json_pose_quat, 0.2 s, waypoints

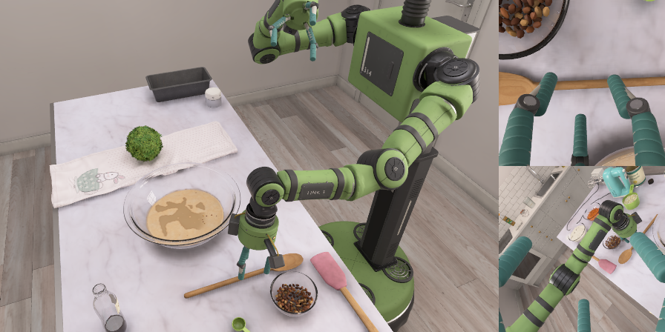R 436 75 454, 44 84 -32, 86 -49 -11, 102. L 648 311 44, 15 7 -99, 87 47 17, 59. Camera 855 798 794, -29 -71 -64, -92 38 0
{"right": {"position": [0.436, 0.075, 0.454], "rotation": [0.330, -0.719, -0.381, -0.479], "gripper": 0.102}, "left": {"position": [0.648, 0.311, 0.044], "rotation": [0.048, 0.510, 0.856, 0.071], "gripper": 0.059}}

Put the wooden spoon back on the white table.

{"right": {"position": [0.436, 0.076, 0.454]}, "left": {"position": [0.628, 0.308, 0.103], "rotation": [0.089, 0.508, 0.852, 0.093], "gripper": 0.083}}
